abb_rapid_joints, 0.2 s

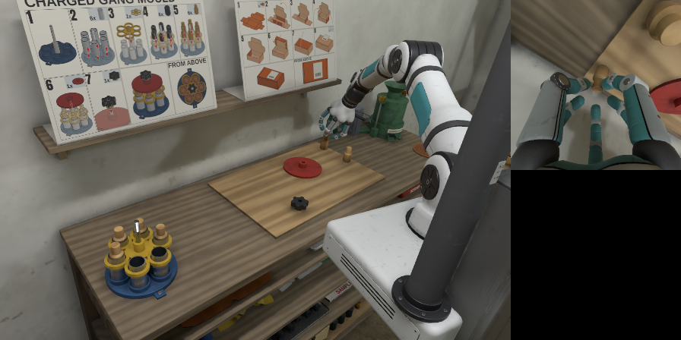R joints 24 61 59 22 43 -125, 796 -263 95, 40 10 -91, 4 99 13, 39, tips 0 -28 146, 26 -9 147, 17 22 146, -16 22 147, -27 -9 147. Torso joints 740. Base. Camera -305 629 723, 76 -40 -52, -42 -90 7
MoveAbsJ [24.5,60.8,59.3,22.5,42.8,-124.7], vmax, fine, tool0;
g_MoveTo 39.2;
Set_thumb [0.0,-27.6,146.2];
Set_index [26.3,-8.7,146.5];
Set_middle [16.8,22.2,146.4];
Set_ring [-16.3,22.1,146.8];
Set_little [-26.6,-8.7,146.7];
Set_torso [740.2];
Set_base [0.0,0.0,0.0];

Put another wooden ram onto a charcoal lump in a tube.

MoveAbsJ [24.0,63.5,57.4,22.6,42.0,-124.5], vmax, fine, tool0;
g_MoveTo 39.6;
Set_thumb [0.0,-27.7,146.2];
Set_index [26.6,-8.7,146.7];
Set_middle [16.8,22.4,146.4];
Set_ring [-15.9,21.6,146.1];
Set_little [-26.9,-8.7,146.8];
Set_base [-0.1,-0.1,0.0];
